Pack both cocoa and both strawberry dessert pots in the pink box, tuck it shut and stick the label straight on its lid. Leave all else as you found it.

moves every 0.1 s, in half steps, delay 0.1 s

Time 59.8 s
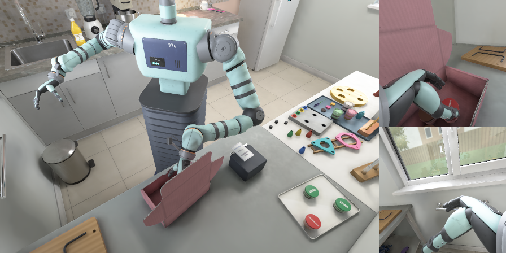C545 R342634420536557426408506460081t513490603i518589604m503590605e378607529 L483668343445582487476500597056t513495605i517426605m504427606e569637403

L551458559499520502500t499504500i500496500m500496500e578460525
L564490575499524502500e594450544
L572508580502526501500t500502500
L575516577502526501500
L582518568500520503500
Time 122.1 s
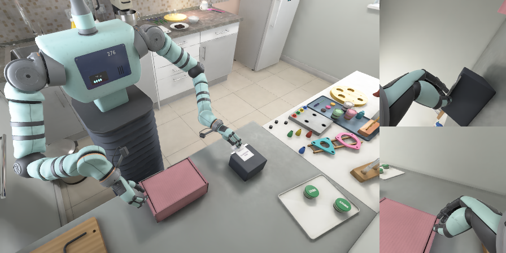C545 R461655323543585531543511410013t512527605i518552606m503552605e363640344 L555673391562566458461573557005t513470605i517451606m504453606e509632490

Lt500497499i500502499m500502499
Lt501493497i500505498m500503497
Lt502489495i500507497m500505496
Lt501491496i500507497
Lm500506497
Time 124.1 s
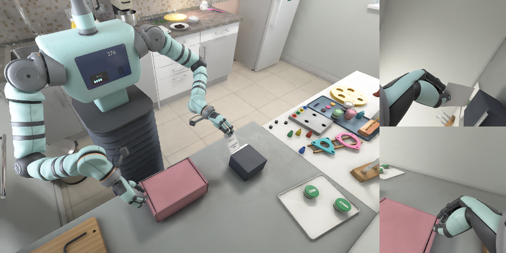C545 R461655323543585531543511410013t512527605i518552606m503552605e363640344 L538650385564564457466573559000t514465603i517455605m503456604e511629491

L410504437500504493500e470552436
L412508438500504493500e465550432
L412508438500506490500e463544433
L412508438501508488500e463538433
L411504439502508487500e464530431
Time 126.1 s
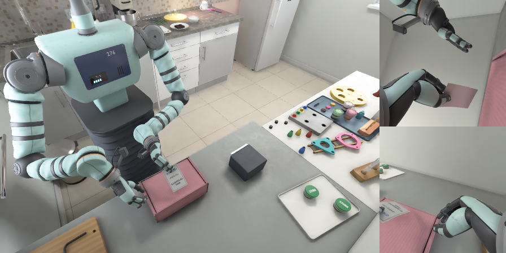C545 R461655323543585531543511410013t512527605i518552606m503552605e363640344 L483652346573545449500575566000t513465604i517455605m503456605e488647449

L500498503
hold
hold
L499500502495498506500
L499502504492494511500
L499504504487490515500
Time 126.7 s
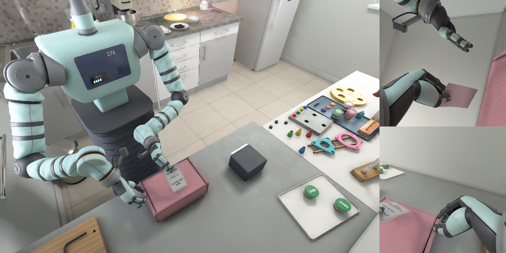C545 R461655323543585531543511410013t512527605i518552606m503552605e363640344 L483653346572546449496577564000t513465604i517455605m503456605e488647449

L498506503484490518500
L496506505485492517500
L499506504488492513500
L499512504
L500520503
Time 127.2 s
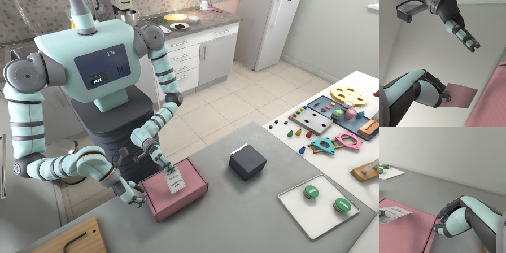C545 R461655323543585531543511410013t512527605i518552606m503552605e363640344 L482655347570550449480582553000t513465604i517455605m503456605e480650450

L499520502
R502498504 L498516503
R516504512 L497514508
R535510520 L495516511
R553518526 L495516511e502500504
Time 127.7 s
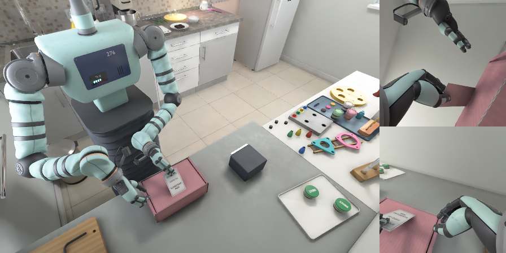C545 R464656324543585531543511410013t512527605i518552606m503552605e364641344 L482661347570550449480582553000t513465604i517455605m503456605e478651450

R565520533 L495516511
R556518531 L497518510
R547514527498500499500 L497518510
R547516534 L495516506
R548518543e543502516 L495514506
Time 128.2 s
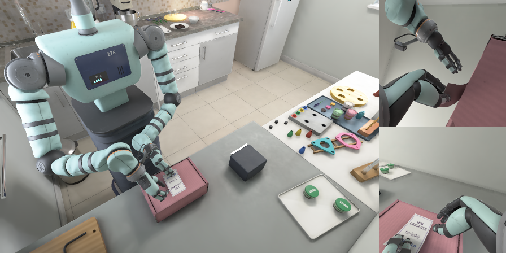C545 R479662332543585531543511410013t512527605i518552606m503552605e377643348 L481667350570550449480582553000t513465604i517455605m503456605e478651451

R545520540 L496508505
R538522533 Lt499495498i500505498m501503499
R522518521
R504516508
R496512502
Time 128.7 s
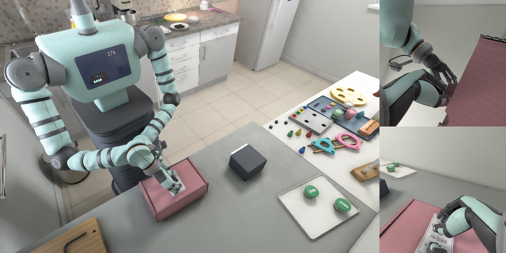C545 R489668340543585531543511410013t512527605i518552606m503552605e387644353 L480669350570550449480582553000t513466604i518456605m504457605e477652452

R497508500
R499508502
R499510502
Rm500503502
hold
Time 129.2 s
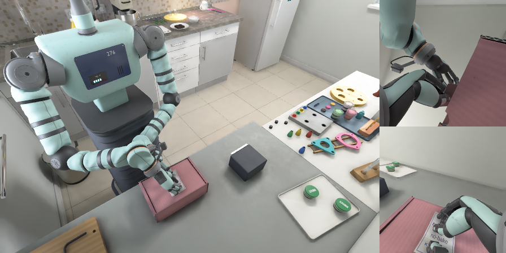C545 R489669340544585530543510410012t512527605i518552606m504550603e386644353 L480669350570550449480582553000t513466604i518456605m504457605e477652452

Rm499504504
Rm499505504
Lt500495499i500503499m500501499
Rm499506504 Lt500498500i500501500m500501500
Rm499507505 L499494502t500501500i500499500m500499500
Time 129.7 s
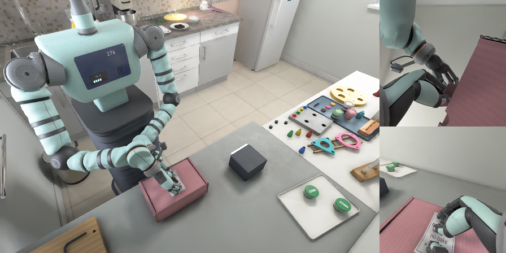C545 R489669340544585530543510410012t512527605i518552606m504549603e386644353 L480669350570550449480582553000t513466604i518456605m504457605e477652452

Lt500502500i500499500m500499500
Rm498508505 L502494501t500502500i500498500m500498500
Rm498509505 Lt500503500i500497500m500497500
Lt500507500i500494500m500493500
Rm498510505 Lt499509500i500494500m500492500
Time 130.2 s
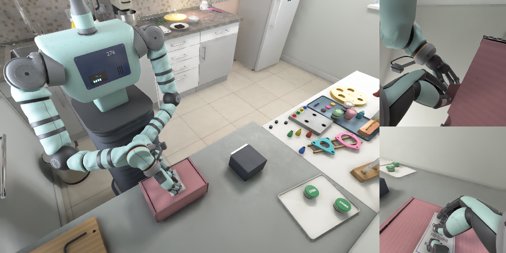C545 R489669340544585530543510410012t512527605i518552606m503550604e386644353 L480668350570550449480582553003t514469604i518453605m504454605e477652452

L499498502t499509500i500495500
Rm499511505 Lt498507500
hold
Rm499512505 Lt497504500
Rm499513505 L496496505
hold
Rm498514505 L498498506
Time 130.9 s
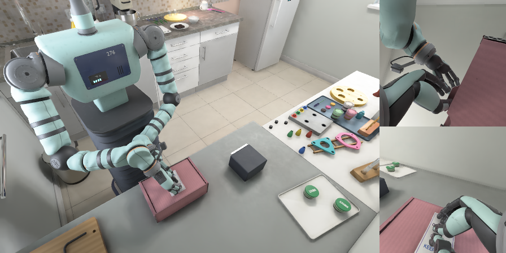C545 R489669340544585530543510410012t512527605i518552606m504550604e386644353 L480668350570550449480582553018t513477604i518447605m504447605e477652452

L498498506t497502500
Rm498515505
L499498502
L499498502t501498501
Rm498514505
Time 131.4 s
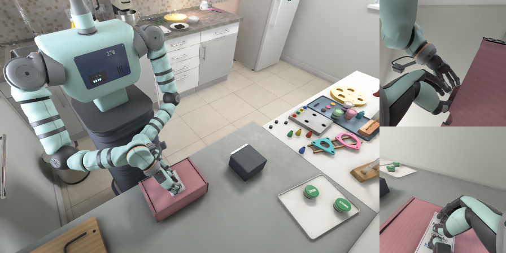C545 R489669341544585530543510410013t512527605i518552606m503551605e386644353 L480668351570550449480582553019t511479604i518447605m504447605e477652452

Lt502497500
hold
Rm499515505 Lt501498500
hold
hold
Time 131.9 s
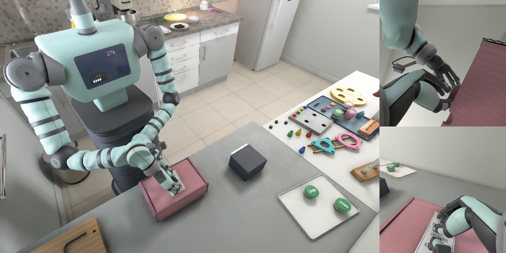C545 R489669341544585530543510410013t512527605i518552606m503551605e386644353 L480668351570550449480582553016t513476605i518447605m504447605e477652453

L502498497
Rm498516505
hold
hold
L499498502
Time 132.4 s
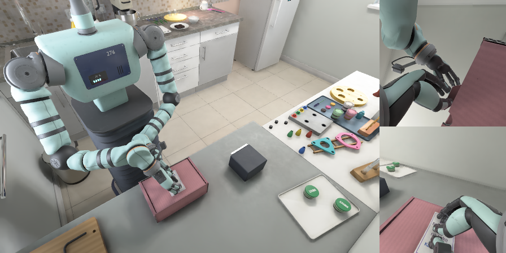C545 R489669341544585530543510410013t512527605i518552606m503552605e386644353 L480668351570550449480582553015t513475605i518447605m504447605e477652452

L498498506
L493496512
L490496517
Rm498517506 L488494523
L488494523
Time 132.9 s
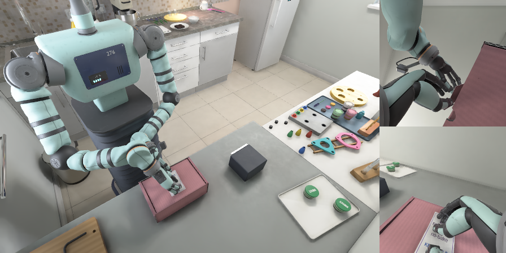C545 R489669341544585530543510410013t512527605i518552606m503552605e386644353 L478667354570550449480582553015t513475605i518447605m504447605e476652455

L492496514
hold
hold
hold
hold
R500500500m499517505 L518488513
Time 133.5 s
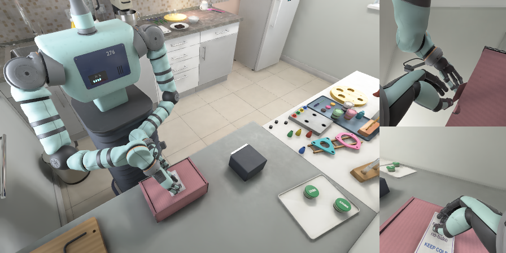C545 R488669341544585530543510410013t512527605i518552606m503552605e386644353 L476666357570550449480582553015t513475605i518447605m504447605e475653458

R499490502 L538478530e538494533
R495484511 L560468539e555486543
R486484522m499508502 L578462542t500502500i500497501m500497500e562480551
R481492529m500496499 L584458547t500508500i500492501m500492500e563472556
R480504530m501488497 L585456550t500512500i500488500m500488500e563466556
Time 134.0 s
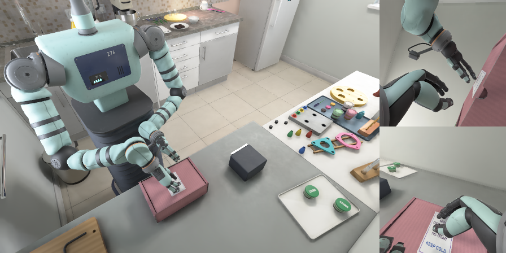C545 R487666343543585531543511410021t512527605i518552606m502568610e385645354 L489660365569551449480582554016t513475605i518446605m504446605e486650467

R487510521500498500500m501487496 L583456549e560462557
R494514508 L578458545e554460555
R498512499m500495498 L566466536e542464544
R498508499 L548476526e529470531
L524486515
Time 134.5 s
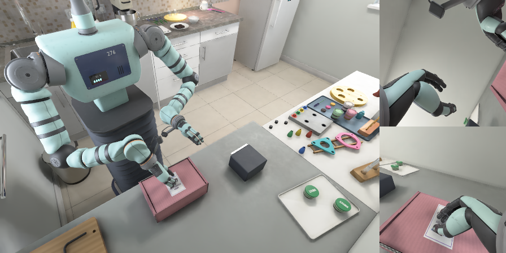C545 R485669347543585531543510411014t512527605i518552606m504553605e382647357 L511650377569550448480582553040t513487605i518434605m504434605e502640482

R496502502 L504492505
R496494502
R495486504 L497498500500500500500
R491480513m500501500
R485480524
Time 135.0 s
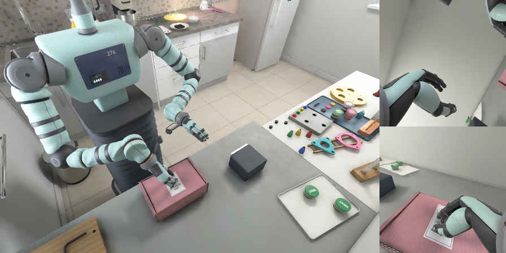C545 R484668347543585531543511411013t512527605i518552606m503552605e382647357 L514648379569550448480582553040t512487605i518434605m504434605e504638485

R481492529
R481504529
R487512518
R496514505e494502495
R498512499
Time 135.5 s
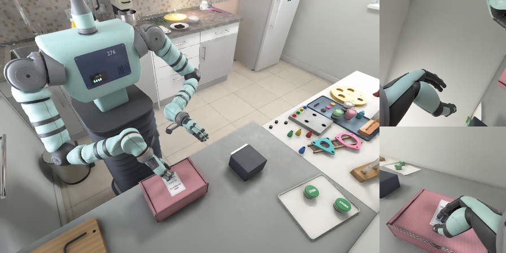C545 R481667353543585531543511411013t512527605i518552606m503553605e379649361 L514648379569550448480582553040t512487605i518434605m504434605e504638485

R498508499
hold
R496498502m500501501
R496488502
R497474500
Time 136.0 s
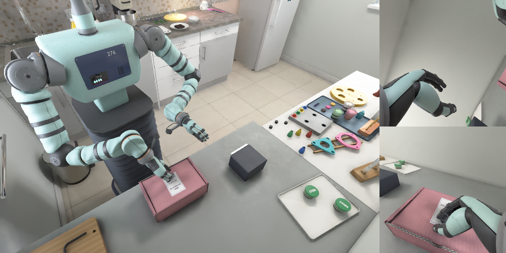C545 R481669353543585531543510411013t512527605i518552606m504552605e379649360 L514648379569551448480582553040t512487605i518434605m504434605e504638485

R492460497
R482454494t500498500i500502500m500502500
R462452484t500492500i500508500m500508500 L497496500
R440452473t500487500i500513500m500513500e460498483
R425458467498500499500e441496479
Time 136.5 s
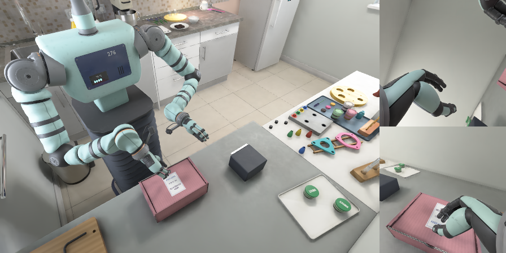C545 R476659351543585531543511411019t512524605i518555606m504555605e378649359 L514648379569551448480582553040t512487605i518434605m504434605e504638484

R417464464e431494482
R416470466e430492484
R421472469
R437474474
R454480481502500501500
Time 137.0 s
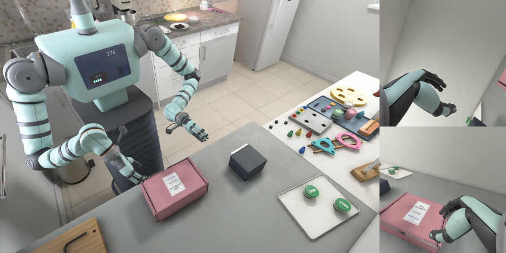C545 R455650342544585530543510410040t512514605i518566606m504566605e360647355 L514648379569551448480582553040t512487605i518434605m504434605e504638484

R476488492
R493494500
hold
R499498502
hold
hold
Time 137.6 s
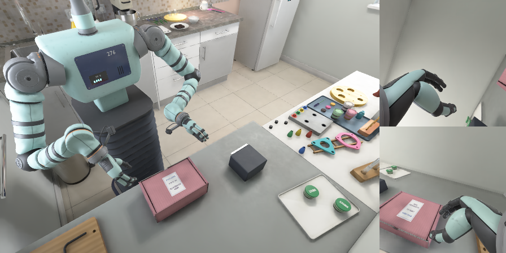C545 R449648339543585531543511411040t512514605i518566606m504566605e355646353 L514648379569551449480582553040t512487605i518434605m504434605e504638484

L498496503
R497496500 L496496505
hold
hold
hold
hold
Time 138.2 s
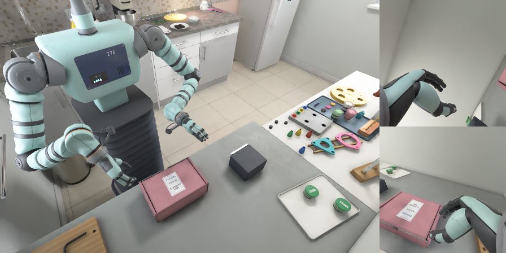C545 R449647339543585531543511411040t512514605i518566606m504566605e355645353 L514648379569551449480582553040t512487605i518434605m504434605e504638485

hold
hold
hold
hold
hold
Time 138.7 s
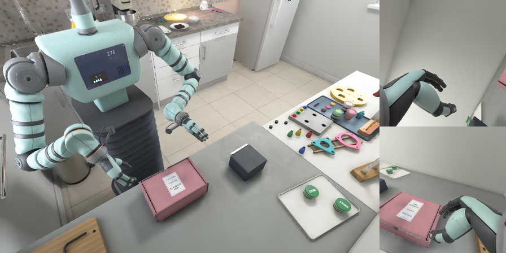C545 R449647339543585531543511411040t512514605i518566606m504566605e355645353 L514648379569551449480582553040t512487605i518434605m504434605e504638485

done
